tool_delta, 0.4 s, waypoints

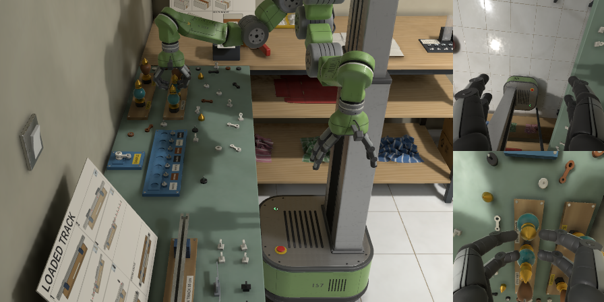R -200 919 1788, -1 100 0, -100 -1 -8, 30, tips 18 -23 131, 18 23 131, -18 22 131, -18 -22 130. L 295 807 1162, 0 100 0, -100 0 -7, 126, tips 18 74 147, 18 -74 147, -18 -74 147, -18 74 147. Base. Camera 1016, 0 56 83, 100 1 0

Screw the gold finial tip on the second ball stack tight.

R508515500500501393501t500499500i500500500m500500500r500500500 L500500500 B500500500
